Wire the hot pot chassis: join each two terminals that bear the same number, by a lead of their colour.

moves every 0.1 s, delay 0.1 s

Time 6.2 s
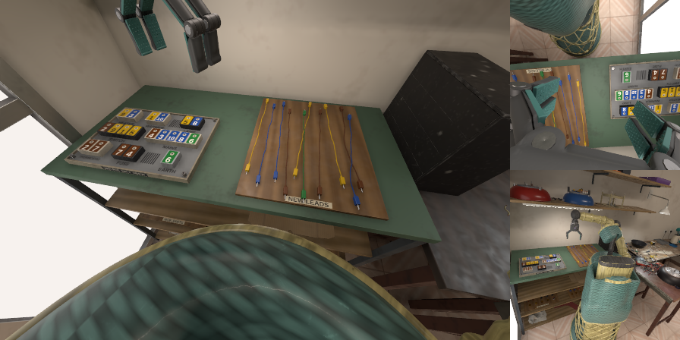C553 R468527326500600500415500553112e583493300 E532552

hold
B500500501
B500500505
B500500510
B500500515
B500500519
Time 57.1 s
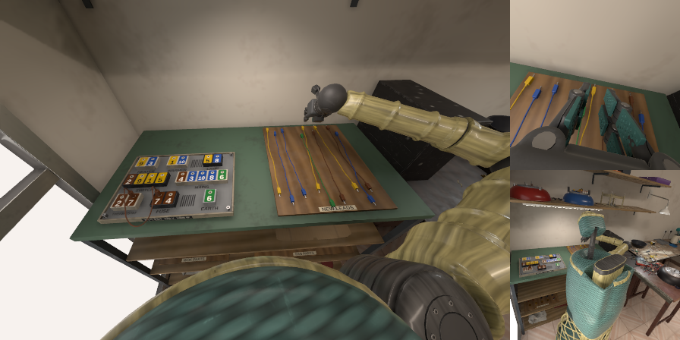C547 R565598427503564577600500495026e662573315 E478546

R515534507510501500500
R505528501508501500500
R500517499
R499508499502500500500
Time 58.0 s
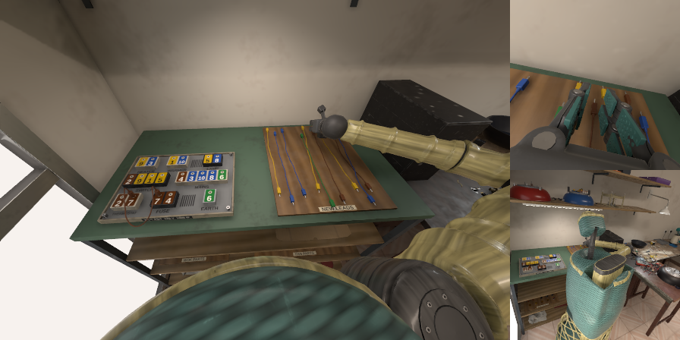C547 R573613431505550586600500494026e666578308 E478546

hold
R499499500
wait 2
R502508504500498499496
R506515508500495499500
R507518509500495500500
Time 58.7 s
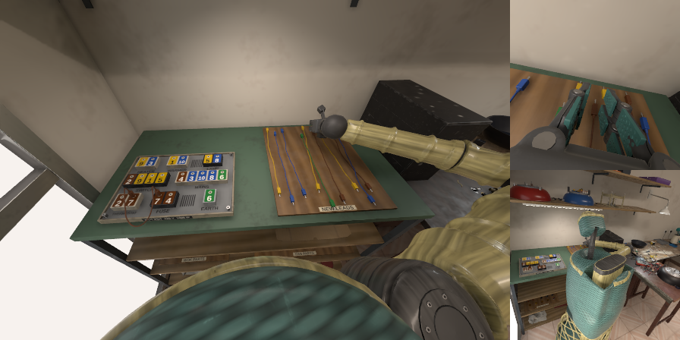C547 R574615432504550586600500496022e666579307 E478546

R505516508500496500500
R502512506
R500507504
hold
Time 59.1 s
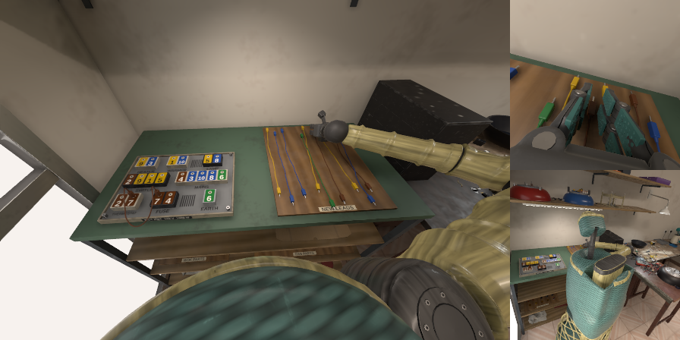C547 R576621435500550586600500501022e666579307 E478546

R500501500
hold
hold
R500501500500500500478
R500500500
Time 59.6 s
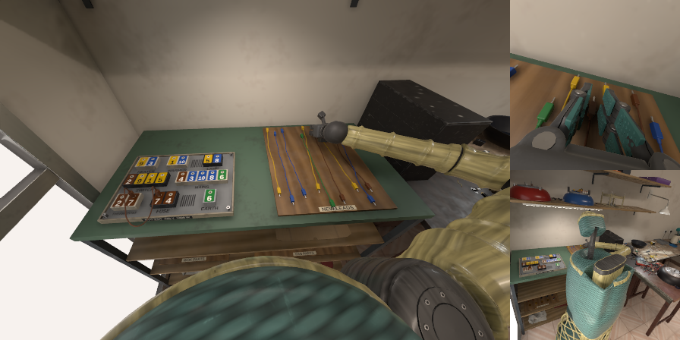C547 R576622436499550587600500501022e666579307 E478546

hold
R499500500
R499498500
R499490499
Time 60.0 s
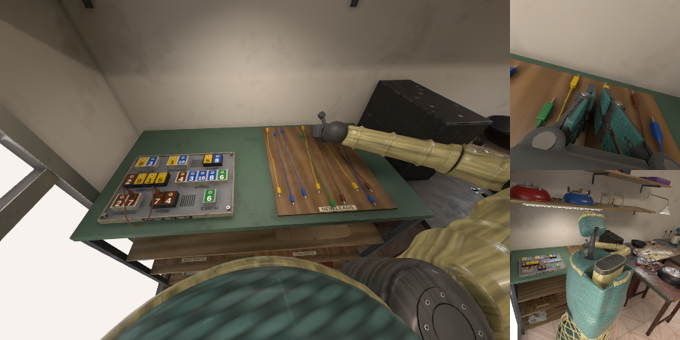C547 R576622436499550587600500501011e666579307 E478546

R499478497
R497461495501500500500
R493447495502500500500
R486441497504499500500
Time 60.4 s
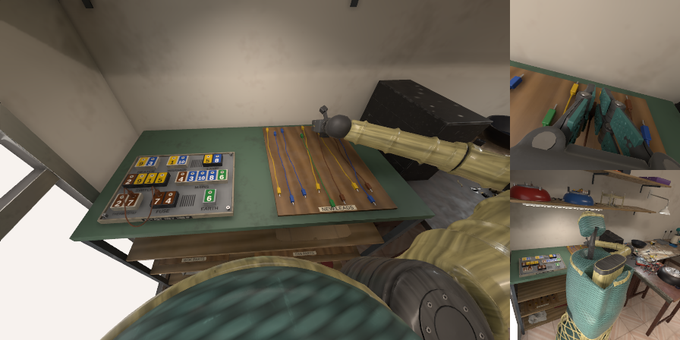C547 R576612435499550587600500501011e667579306 E478546

R479441500506499500500
R474441503508499500500
R472441504509498500500
R471442503509498500500
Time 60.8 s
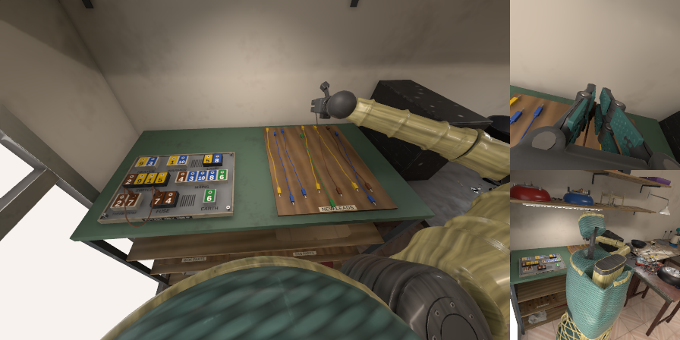C547 R568586435498542591600500502011e665575311 E478546

R471442503509498501500
R471442504509499501500e485484524
R471444504508499500500
R466451503507499500500
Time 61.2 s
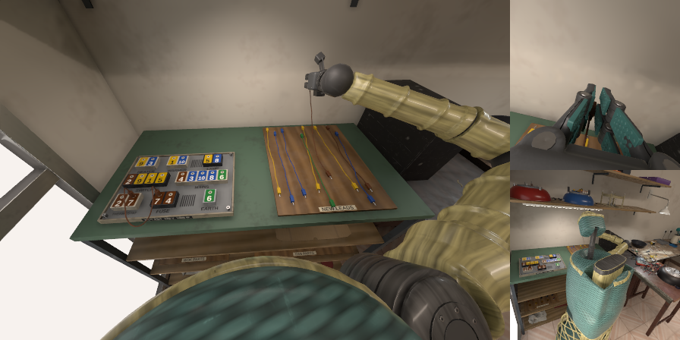C547 R555560436495530595600500505011e659567321 E478546

R459459502507499500500
R448474501505499500500
R439486500
R434494499
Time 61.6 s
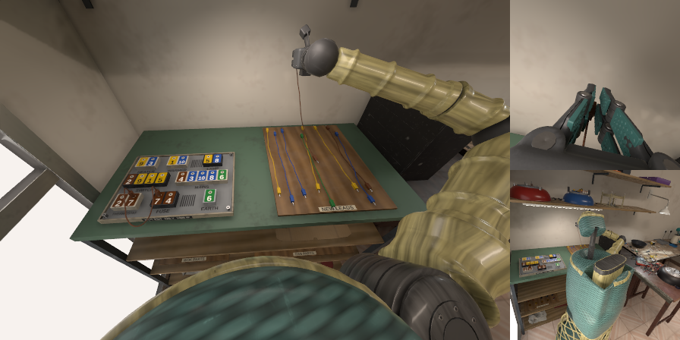C547 R534543438494521598600500507011e643554338 E478546

R433496499
R433497499e449477538
R432497498e445479536
R432497499e442479533
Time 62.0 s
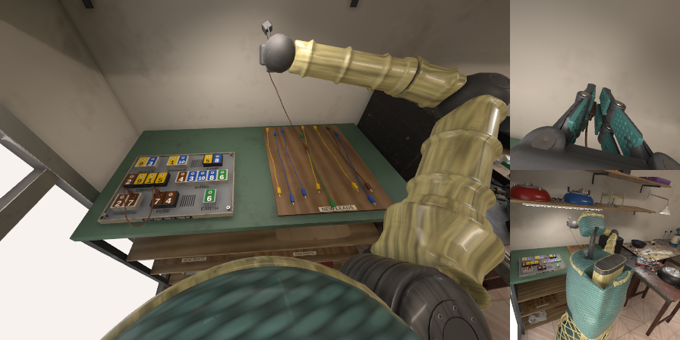C547 R504541438494521598600500506011e621543356 E478546

R432496498e441479529
R433497498e440483526
R433497499
R433497499
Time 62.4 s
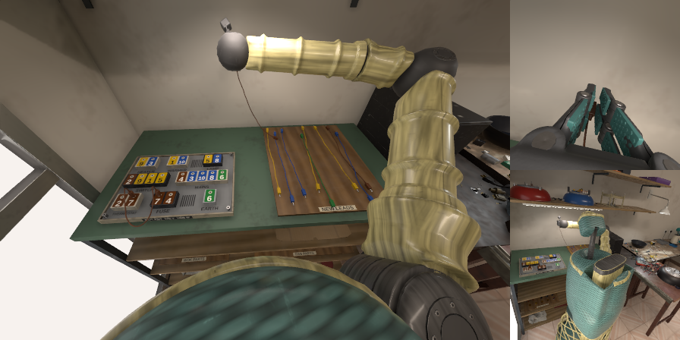C547 R478540437494521598600500506011e600536365 E478546

R433496498
R433496498
R433497499
R433497499
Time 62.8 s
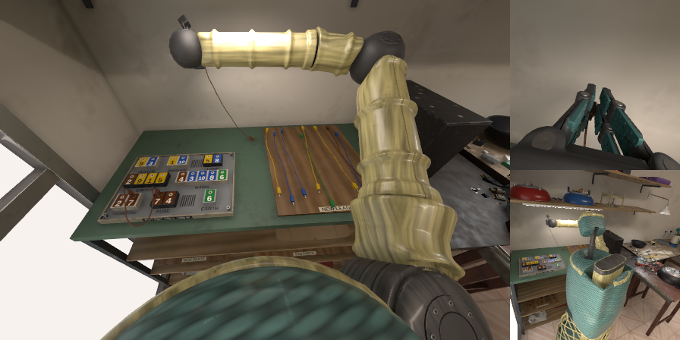C547 R445538437494521597600500506011e564529373 E478546

R433497499e435498503
R434496498e435501500
R434497499
R436499499500499500500
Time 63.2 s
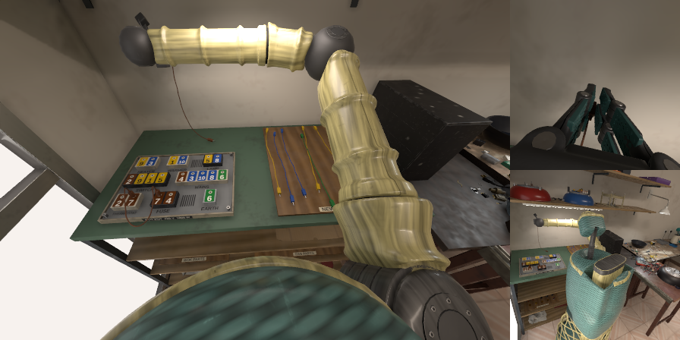C547 R419537437494522597600500506011e542528374 E478546

R442503497497499500500
R458516495490499500500
R475530494482500499500
R490544494476500498500
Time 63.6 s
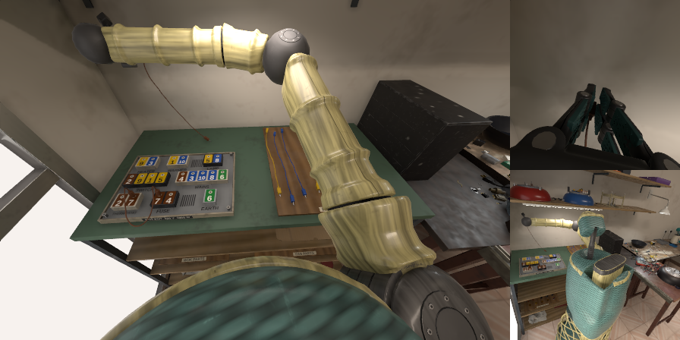C547 R394540436494529596600500506011e517530371 E478546

R498551491471499498500
R501550484469499498500
R503543477469500498500
R503533465471501498500e494523505
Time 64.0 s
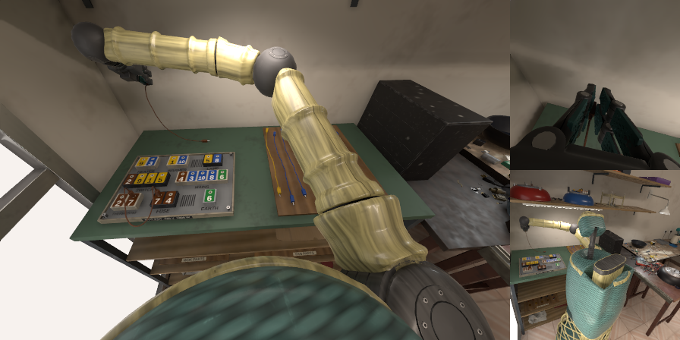C547 R391561431495565576600500507011e512539372 E478546

R503525455471501498500e494521504
R503522450471500497500
R504521448471500497500e496511501
R504521448471500498500e501499500
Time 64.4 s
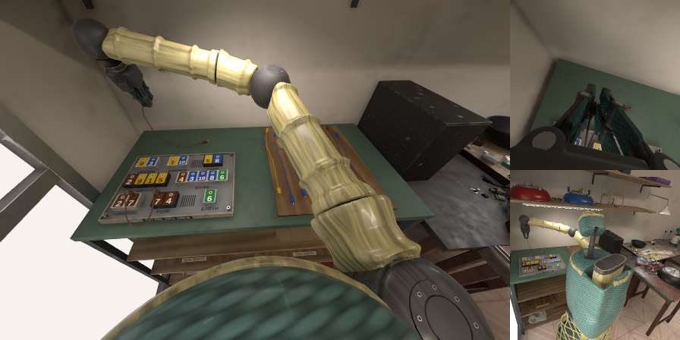C547 R392574413497591541600500507011e510549374 E478546

R505521448471500498500e503495500
R505521447472501498500e503500501
R504522447473501498500e502512503
R503523447473500498500e500526505
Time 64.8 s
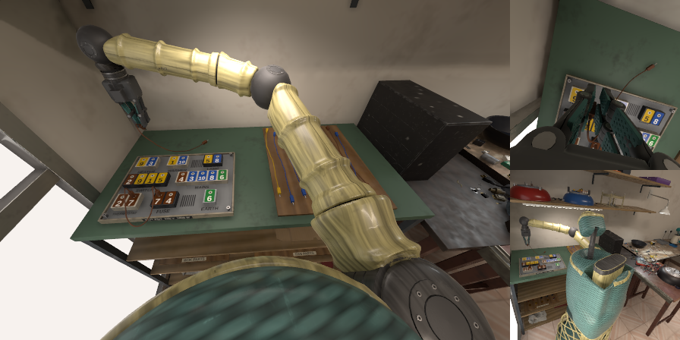C547 R394584390500600500600500507011e511549375 E478546

R502523448474500498500e498536506
R496523457478500498500
R487523467482500498500
R477522480487500498500
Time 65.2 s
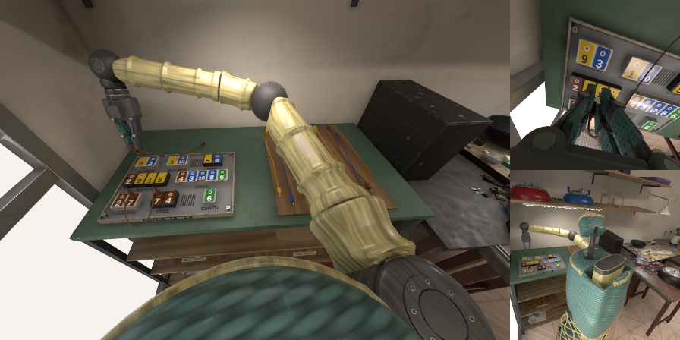C547 R393593368502593464600500507011e509561377 E478546

R473520491492501499500
R478514496496501500500
R486509498498500501500
R493503500
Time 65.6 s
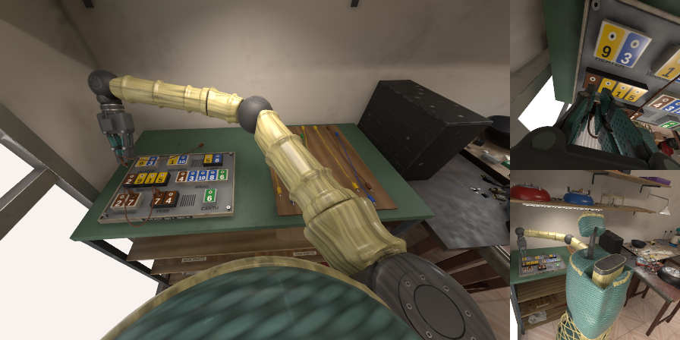C547 R384602362504587450600499507011e499569373 E478546

R498501500
hold
hold
hold
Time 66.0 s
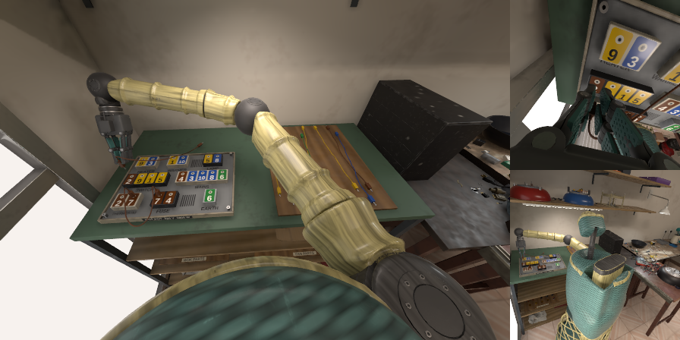C547 R382603362503587450600500507011e497570373 E478546

hold
hold
hold
R501508500
R501515500
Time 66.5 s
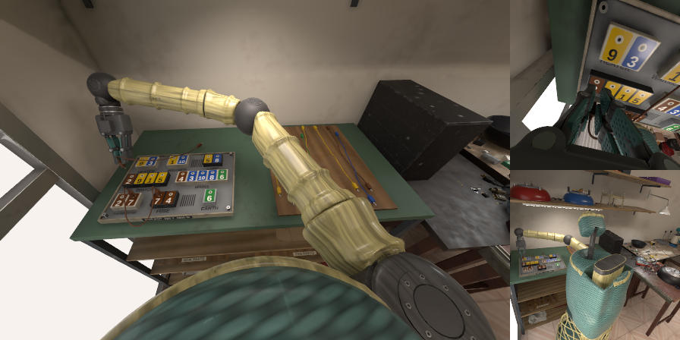C547 R382603362503587450600500507011e497570373 E478546

R500519501
R500520501
R500517500e500513501
R500511500
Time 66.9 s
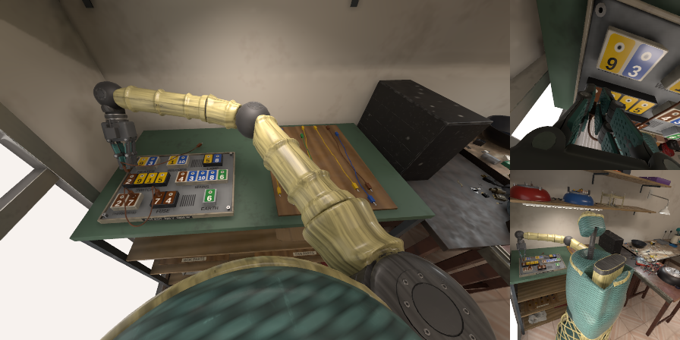C547 R382612363504587450600500507011e498576373 E478546

R500508499
R500507499
hold
R501503500500500499500
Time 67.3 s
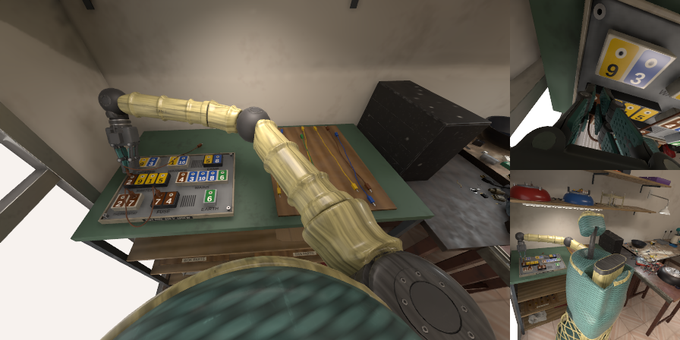C547 R382615363503587450600501507011e498578374 E478546

hold
hold
R501504499
R501508499502500500500
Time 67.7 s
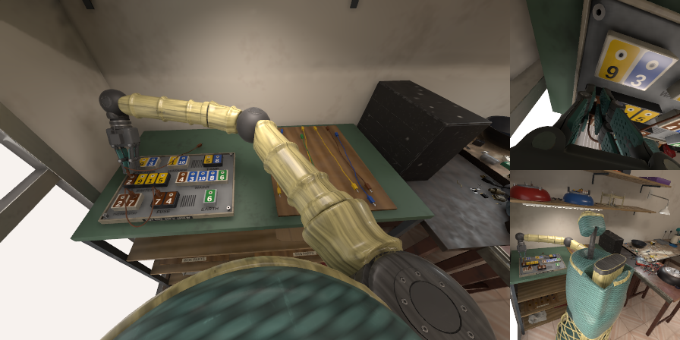C547 R382616363503586450600500506011e498578373 E478546

R501511499
R501512499
hold
R501509499502499499500
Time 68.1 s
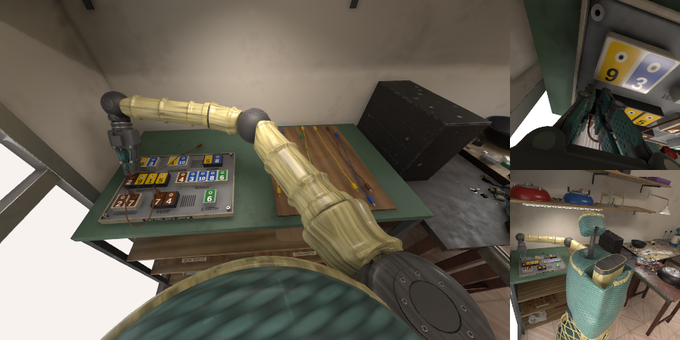C547 R382617363502587450600501506011e498579374 E478546

R501505499502499499500
R501502500501500499500
R501501500500500499500
hold
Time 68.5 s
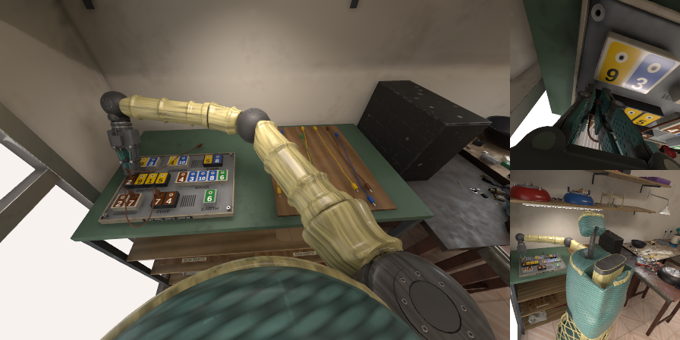C547 R382617363503586450600500506011e498579374 E478546

hold
hold
R500500500500500500500
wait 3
R500500500500500500511
hold
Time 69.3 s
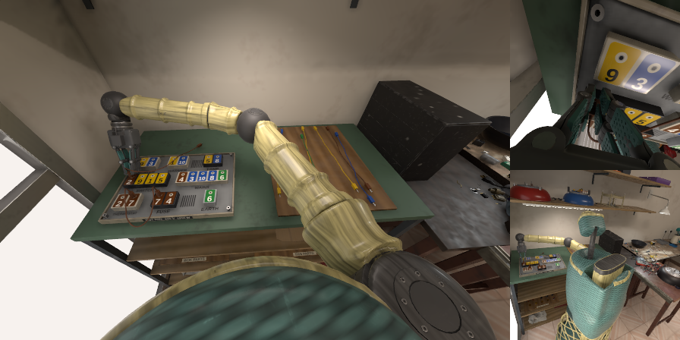C547 R382617363503586449600500506012e498579374 E478546

hold
hold
R500497501
R500490503501499499500
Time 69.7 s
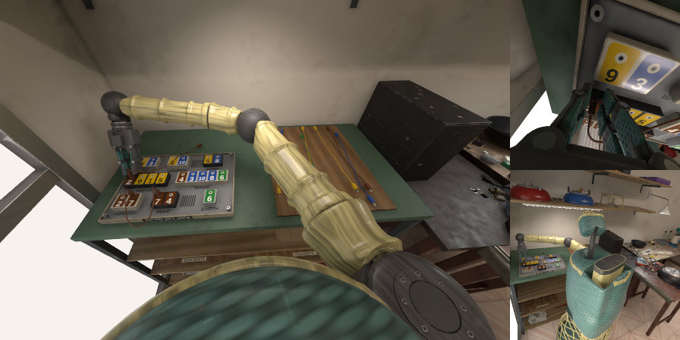C547 R382617363503586449600500506022e498579373 E478546

R500478507503499499504
R499461510506500500500
R500449513511500501500
R502443514517501501500e502453497
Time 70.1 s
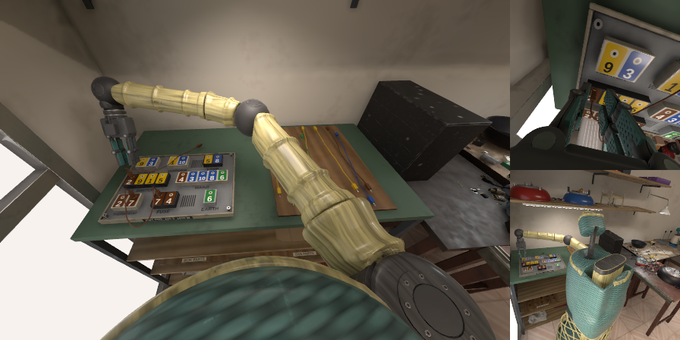C547 R382605366503589455600499507026e497571373 E478546

R507447516522502500500
R516461521524504497500
R526478528524506495500
R535493535525509494500
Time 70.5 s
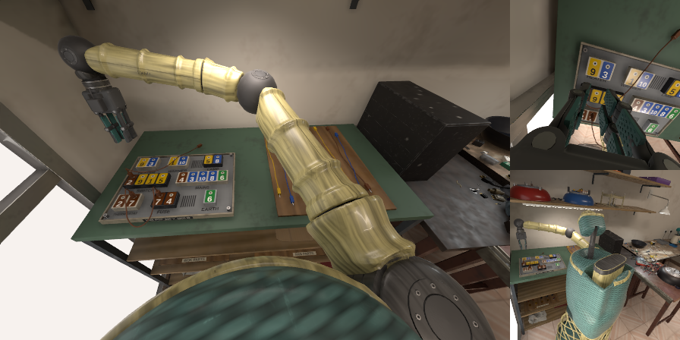C547 R387585375505599487600495501026e501550372 E478546

R541502539525510493500
R543504539525511493500e531463497
R542505538525511495500e530465496
R542505538525510496500
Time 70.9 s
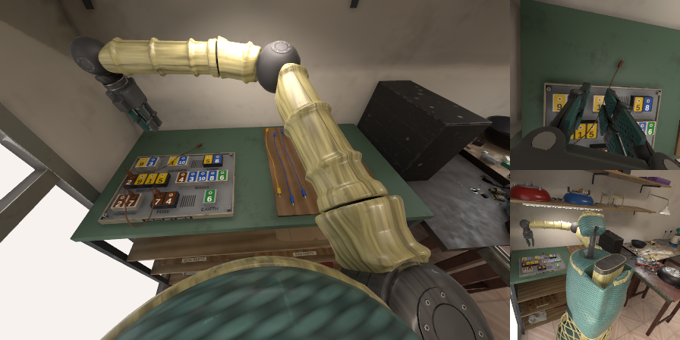C547 R405585392515596523598489482026e514535372 E478546

R542507538525510497500
R539510535525509498500
R534516529523508498500
R525529521519507497500
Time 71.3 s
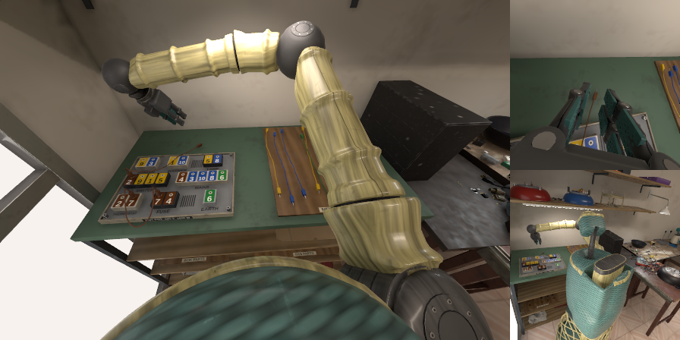C547 R423589408524580554594496465026e526526371 E478546

R515541513514506497500e494515505
R505549504510504497500e485522506
R500547499507503498500e483522505
R499535497504502498500
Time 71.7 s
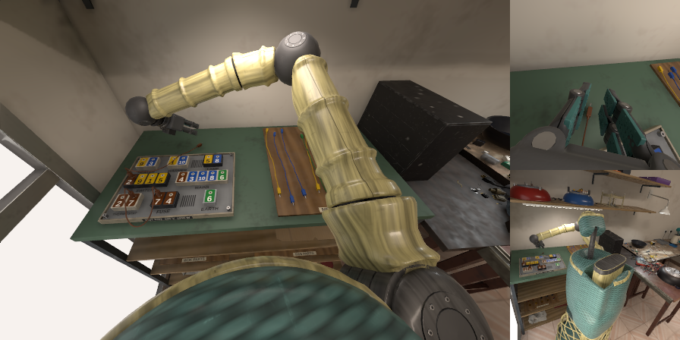C547 R428607413532567567590500457026e525531373 E478546

R500521498
R500508499
R500501499500500500500
hold
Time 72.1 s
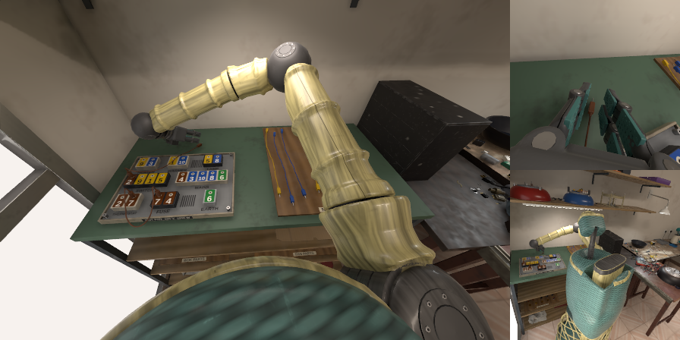C547 R428615412534565568590500456026e521536374 E478546

R499500499
hold
hold
R502508502500499500496
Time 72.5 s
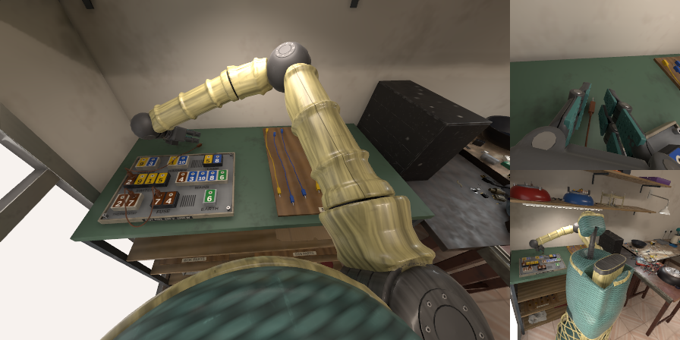C547 R428615412534565568590500456026e521536374 E478546

R504517504
R504521504500499500500
R504518504
R503512503501499501500
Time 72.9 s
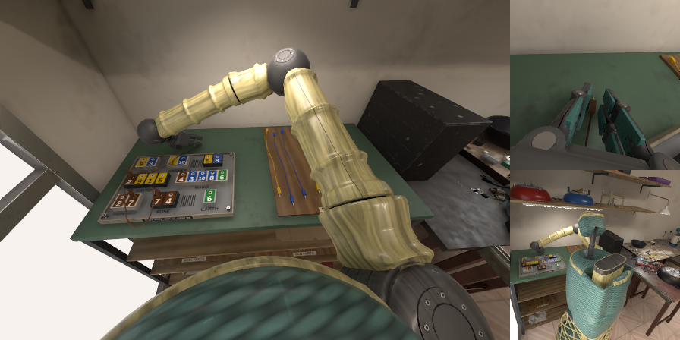C547 R430622413533565568590500457022e522539375 E478546

R502508502
R501504501500500500500
hold
hold
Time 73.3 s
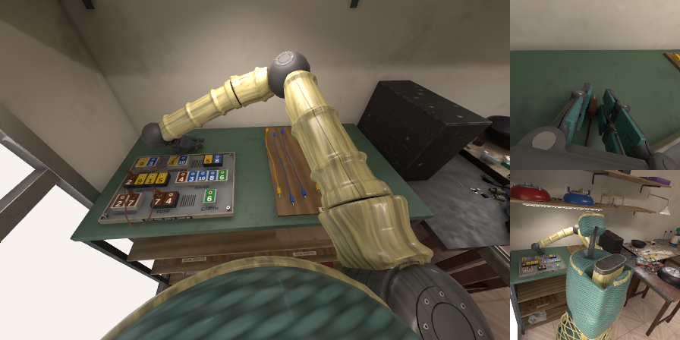C547 R430625414532565569591500457022e522541376 E478546

R500501500500500500478
hold
hold
hold
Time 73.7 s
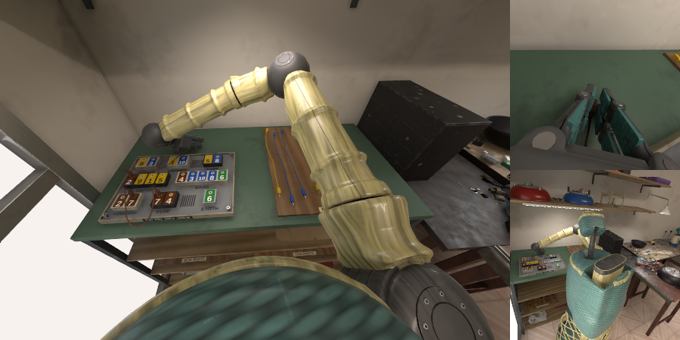C547 R430625414532565569590500457011e522541376 E478546

hold
hold
R499495500498500501500
R498485498496500502500
R496471494492499504500
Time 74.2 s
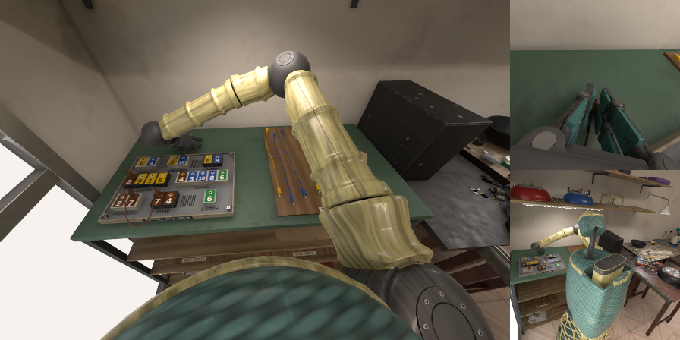C547 R430622414531567567590500457011e524540375 E478546

R491457489488499505500
R485451481486498505500
R479453471485496505500
R474457465486494505500
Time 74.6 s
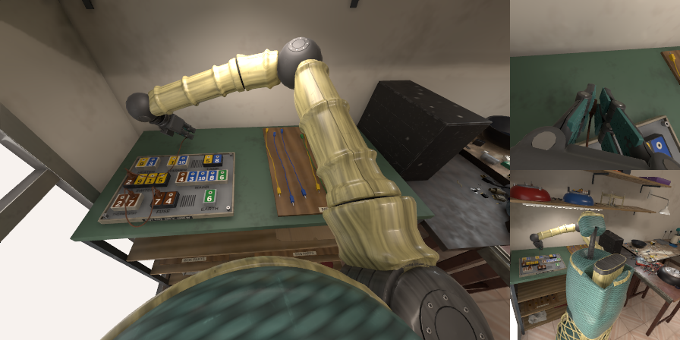C547 R425605407524580555592499460011e528534374 E478546

R472460462487493504500e493490495
R471462461487493504500e490492495
R470464461487493504500e487494495
R469469459487492504500
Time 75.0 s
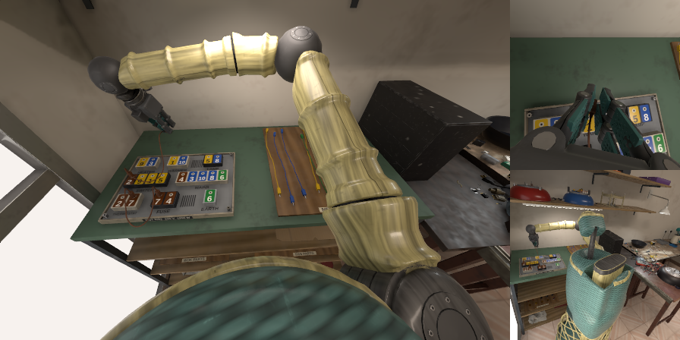C547 R413587391514591540595499470011e526528372 E478546

R467477458486493503500
R465487456484493502500
R463495455482493502500
R463499454482494502500e467519497
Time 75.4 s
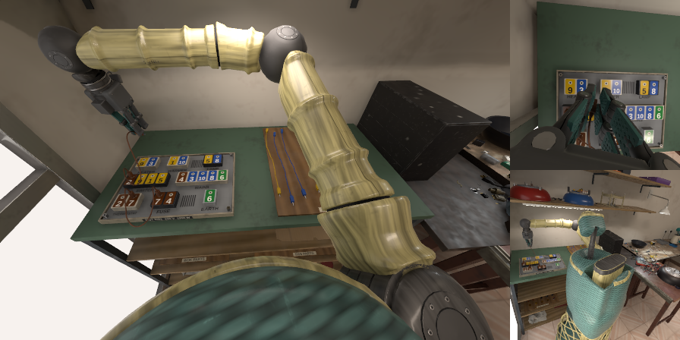C547 R398578372506598520598497482011e516528370 E478546

R463501454482494502500
R462502454482493502500
R462503454482494503500
R468508458482494503500
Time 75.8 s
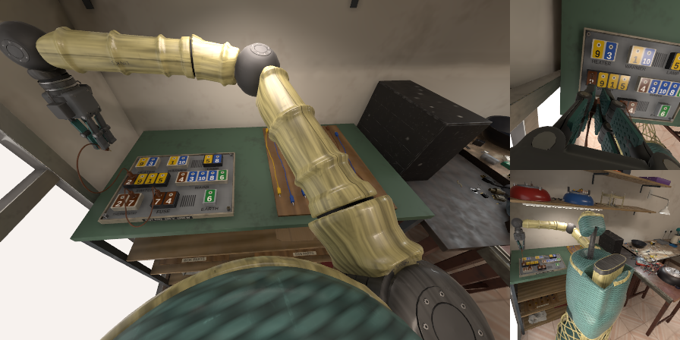C547 R380578349502599489600497494011e497538366 E478546

R478517466482493503500
R492529477483493502500e491541507
R508540488485494501500e506547514
R519543495487496500500
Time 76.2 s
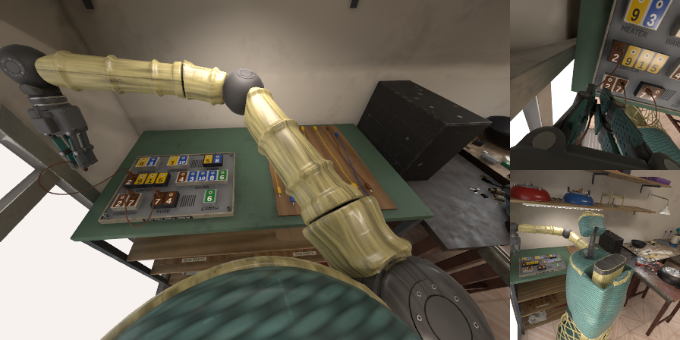C547 R376590339502594466600500504011e493554369 E478546

R525537498491497500500
R523526498494498500500
R516516498497500499500
R509509498499500499500
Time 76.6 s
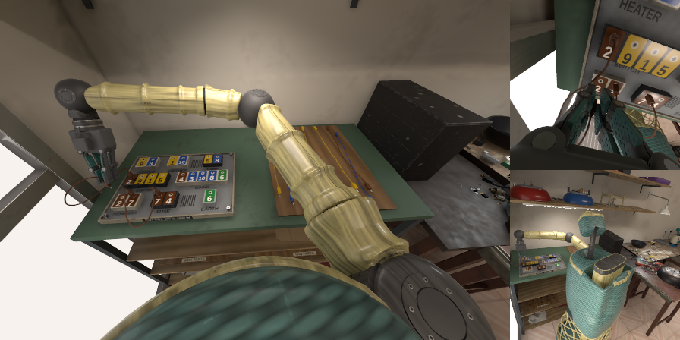C547 R384601338502590456600501507011e500564374 E478546

hold
hold
hold
R500500500
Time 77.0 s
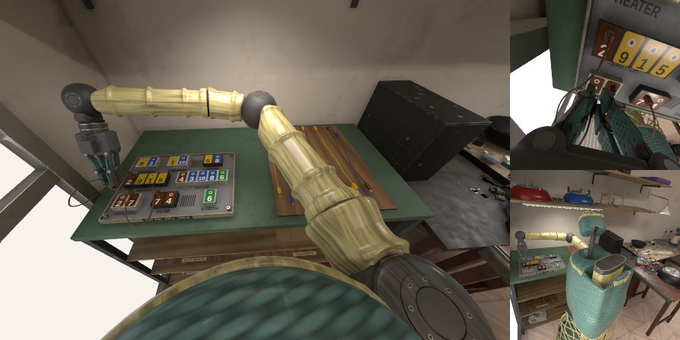C547 R385603337503590456600500507011e502565375 E478546

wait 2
R500507500
R500515501
R499519501499500500500
R499520500
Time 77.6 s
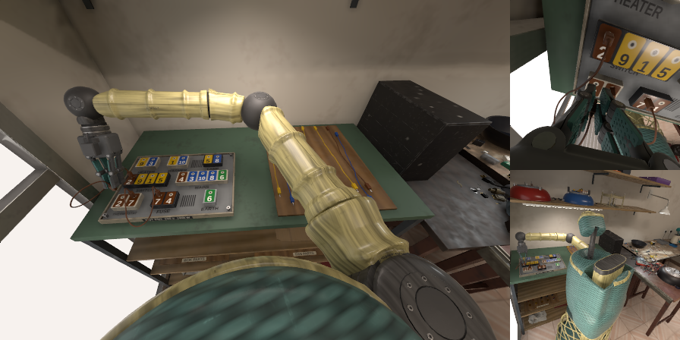C547 R385606338503590456600500507011e503567375 E478546

R500516500e501512501
R500511500
R500508500
R500507500
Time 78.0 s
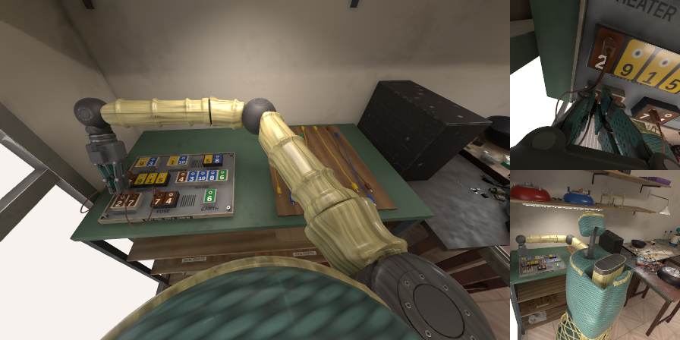C547 R385613338503589455600500507011e503571375 E478546

R500505501
hold
hold
hold
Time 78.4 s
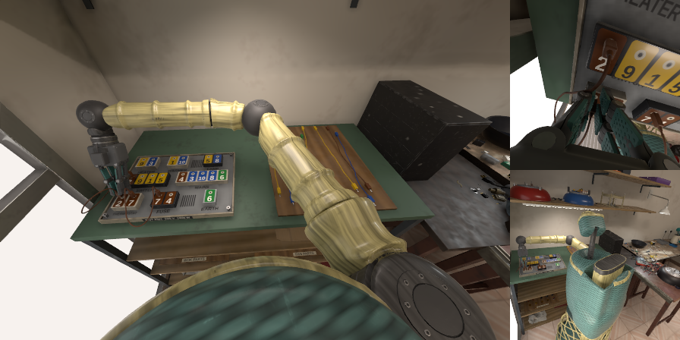C547 R385614338503589455600500507011e503572375 E478546

hold
R501506500
R501510500502501500500
R500513500
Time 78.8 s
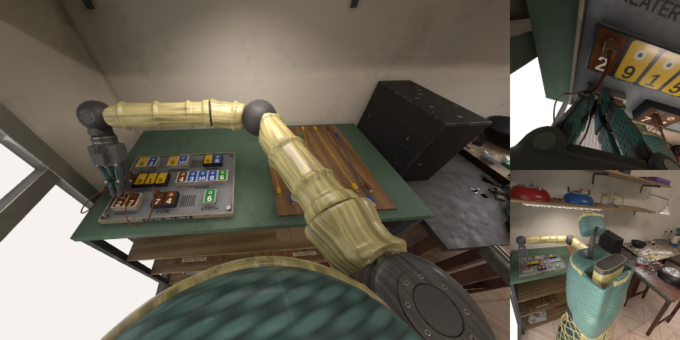C547 R385615338503589455600501507011e503573375 E478546

R500516500503500499500
hold
hold
R500511500503500499500
